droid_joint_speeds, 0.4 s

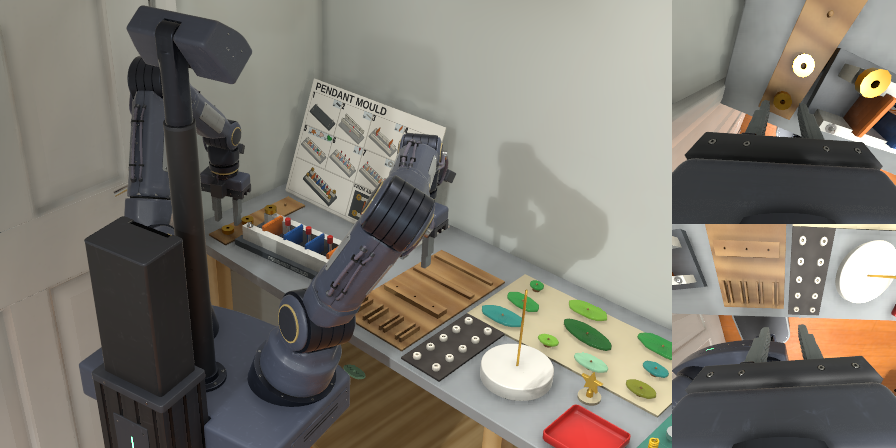R joints -63 -13 -48 115 -29 80 27, 313 -259 214, 0 0 -100, -9 -100 0, 40. L joints -6 29 -24 103 -11 46 3, 445 319 45, 0 0 -100, 18 -98 0, 40. Torso joints 476. Camera -1077 -991 1236, 71 47 -52, 55 -84 0

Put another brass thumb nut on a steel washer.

[0.00, 0.00, 0.00, 0.00, 0.00, 0.00, 0.00, 0.63, 0.08, 0.12, 0.02, 0.02, 0.02, -0.16, -0.03, 0.63, 0.000]
